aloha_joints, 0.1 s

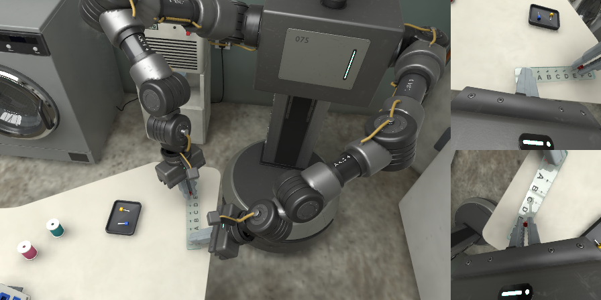R joints -53 140 42 115 -44 13 106, 517 -276 30, 14 21 -97, 82 -57 0, 9. L joints 92 -13 -110 45 -26 31 -96, 630 -230 21, 3 -75 -66, -100 -4 0, 0. Torso joints 559. Camera 982 -114 812, -62 -10 -78, -20 98 3
[1.611, -0.232, -1.916, 0.791, -0.457, 0.542, -1.679, 0.00, -0.920, 2.440, 0.729, 2.001, -0.768, 0.228, 1.843, 0.08, 0.559]

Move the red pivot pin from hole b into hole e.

[1.607, -0.239, -1.923, 0.778, -0.460, 0.549, -1.680, 0.00, -0.940, 2.435, 0.742, 1.996, -0.774, 0.216, 1.836, 0.00, 0.559]
